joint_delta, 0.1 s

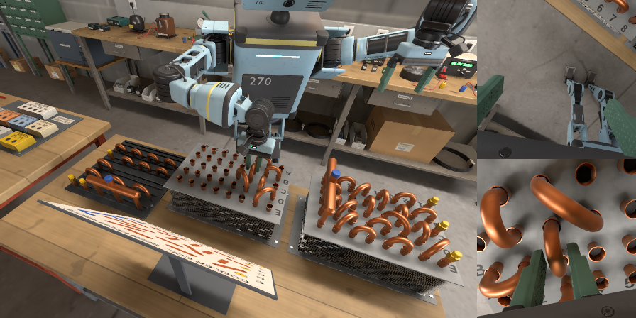R joints 104 27 -91 94 -93 87 -91, 495 -104 182, 0 0 -100, -37 -93 0, 24. L joints 142 60 -95 104 114 -110 48, 409 331 440, 0 0 -100, 0 -100 0, 110. Torso joints 473. Base. Camera 1027 -200 705, -74 6 -67, 4 100 5

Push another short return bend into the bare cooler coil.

R523510516513522524505500 B500500500
